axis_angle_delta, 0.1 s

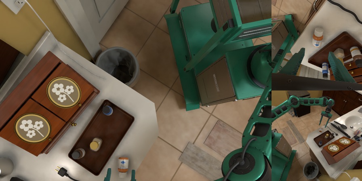R 520 -707 104, -51 14 -85, -27 -96 0, 71. Camera 368 -626 975, -14 3 -99, 21 98 0

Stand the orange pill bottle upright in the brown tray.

position: -0.2 0.0 -1.3
